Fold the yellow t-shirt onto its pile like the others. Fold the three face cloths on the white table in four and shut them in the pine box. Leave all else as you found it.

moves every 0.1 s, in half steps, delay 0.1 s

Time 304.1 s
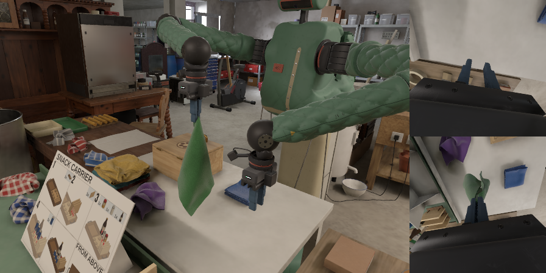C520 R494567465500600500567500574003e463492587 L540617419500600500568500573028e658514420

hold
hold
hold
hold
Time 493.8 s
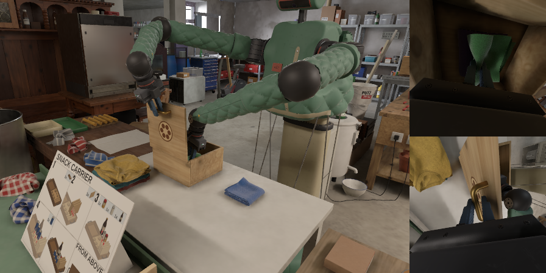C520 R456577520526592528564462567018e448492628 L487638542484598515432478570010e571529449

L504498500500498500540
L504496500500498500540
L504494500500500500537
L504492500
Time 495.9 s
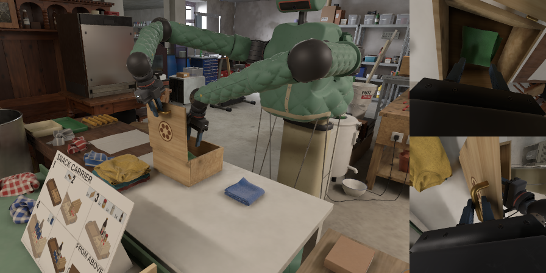C520 R456577520526592528564462567018e449493628 L489615541485598514428480567054e576513446

hold
hold
Re502520486 L531494473502500502500
L563492449
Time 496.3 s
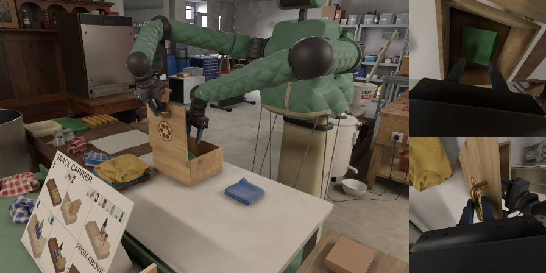C520 R456577520526592528564462567018e448491627 L489613541485598514428480567054e576513446

L577492436502500502500
L573492439502500502500e583500452
L573504441e579504458
L571512443500500500500e581510460
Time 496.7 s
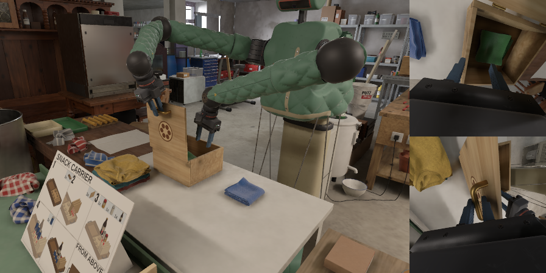C520 R456577520526593528564462567018e449492628 L503612528484597516429477566054e593513435

L571518445e583514462
L571520445500500500500e581516468
L571518443e587512468
L573520445502500502500e588512474
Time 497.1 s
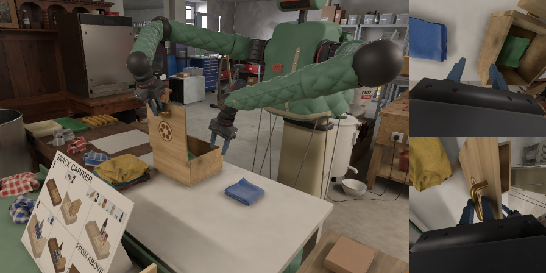C520 R456577520526592528564462567018e449492628 L518616516483597516429477566054e612514427

L569528449
L563538451500502502500
L565546453500502502500
L561544455502502502500e570522491
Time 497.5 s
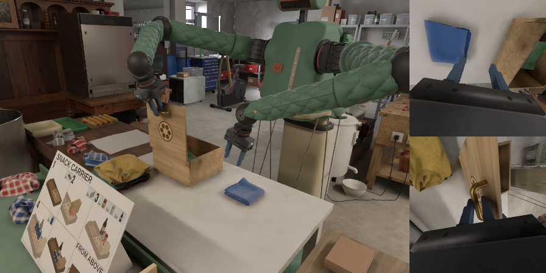C520 R456577520526592528564462567018e449492628 L533623504482597517429475566054e633517422

L563546453
L559544453500502502500
L551544463
L541544471
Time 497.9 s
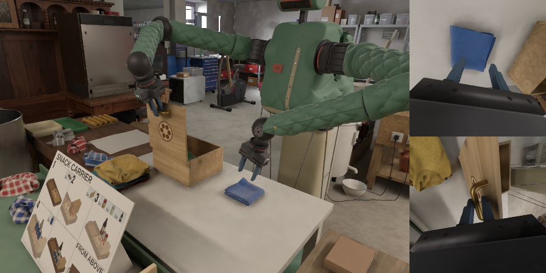C520 R456577519526592528564462567018e449492628 L547633493480596519431473567054e650522420

L528544481500500500500
L518544488e508534502
L508544496e502544502
L502540502e490540502
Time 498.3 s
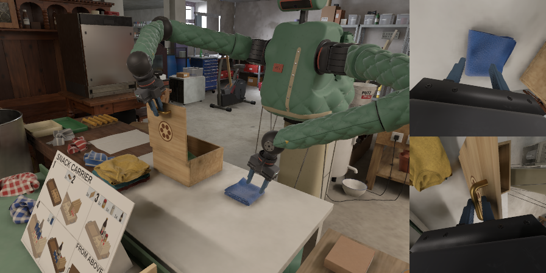C520 R456577520526592528564462567018e449492628 L553644488480596519431472567054e658528420

L500532506
L500524504
L500512504
L500502502
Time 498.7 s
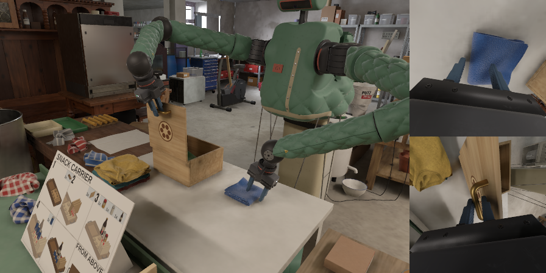C520 R456577519526592528564462567018e449493628 L554652488480596519431473567054e657534421

hold
hold
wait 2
L498498504
hold
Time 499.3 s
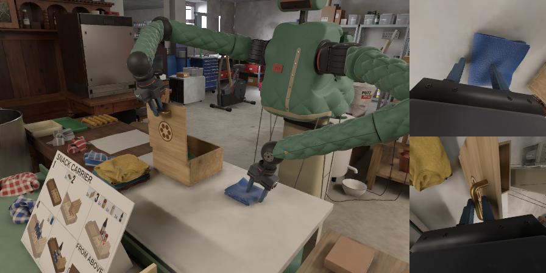C520 R456577519526592528564462567018e449493628 L554652488480596519431472567054e657535421

L498498504
hold
hold
L498498506502500502497
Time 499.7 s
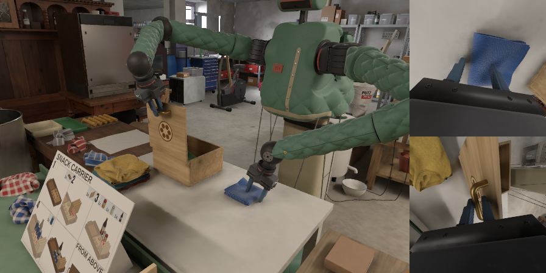C520 R456577519526592528564462567018e449493628 L553652488480596519431473567054e657535421

L496498508504500504500
L494498510504500506497
L492498510506500508500
L494498510506500508497
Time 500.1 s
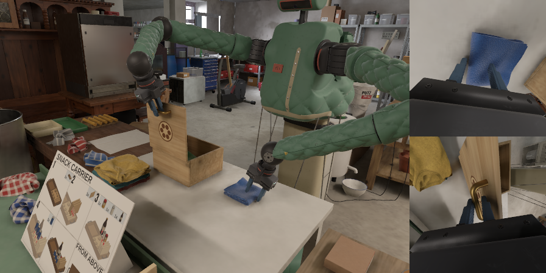C520 R456577519526592528564462567018e449493628 L552652489477595522432469566049e658536421

L494498510506500508500
L494498508506500506497
L494500508506500506500
L496500506502500504497
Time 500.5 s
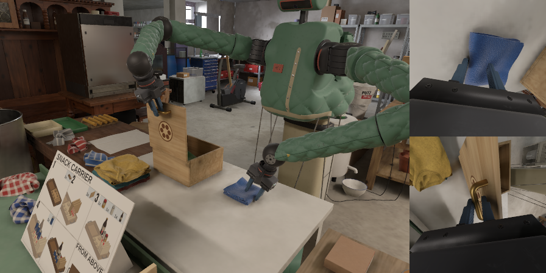C520 R456577519526592528564462567018e449493628 L551652490473593526434463565043e660537421

hold
L498500504500500502497
hold
L500498504502500502497
